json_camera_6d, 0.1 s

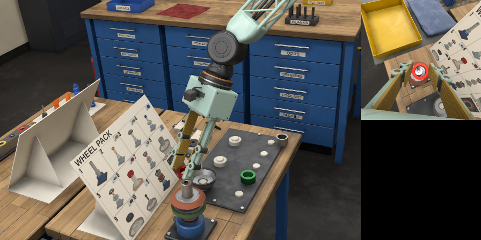R 11 126 1276, -33 91 24, -52 -39 76, 49. Camera 977, -9 -86 -50
{"arm": {"position": [0.011, 0.126, 1.276], "rotation": [-0.787, -0.119, -0.605, -0.524, -0.388, 0.758], "gripper": 0.049}}

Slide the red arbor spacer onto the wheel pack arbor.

{"arm": {"position": [0.007, 0.127, 1.272], "rotation": [-0.782, -0.134, -0.608, -0.525, -0.384, 0.760], "gripper": 0.037}}
